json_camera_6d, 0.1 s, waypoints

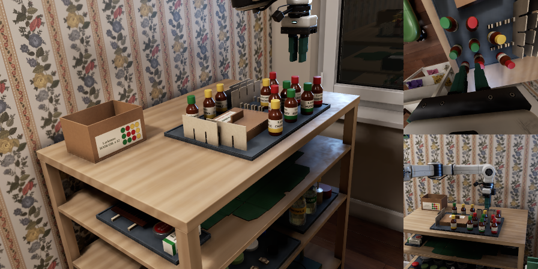R 296 -237 1136, 7 92 38, -70 -22 67, 21. Base. Camera 412, -8 -92 -38
{"arm": {"position": [0.296, -0.237, 1.136], "rotation": [-0.706, 0.318, -0.633, -0.704, -0.222, 0.675], "gripper": 0.021}, "base": [0.000, 0.000, 0.000]}

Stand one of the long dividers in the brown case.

{"arm": {"position": [0.296, -0.237, 1.135], "rotation": [-0.702, 0.321, -0.636, -0.708, -0.219, 0.671], "gripper": 0.021}, "base": [0.080, -0.006, 0.030]}
